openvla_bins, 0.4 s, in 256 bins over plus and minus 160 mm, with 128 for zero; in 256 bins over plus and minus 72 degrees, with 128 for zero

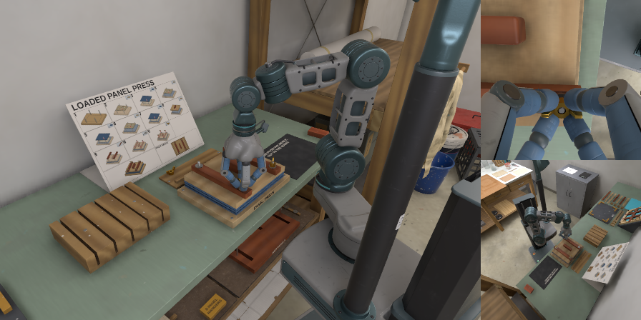R 7 62 936, -1 84 54, 13 53 -84, 15, tips 0 -17 157, 18 0 157, 0 17 157, -16 0 157. Base. Camera 666, 2 -84 -54

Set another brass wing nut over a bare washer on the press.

130 128 127 128 128 128 1 128 126 129 132 128 130 128 133 131 123 128 131 128 128 128
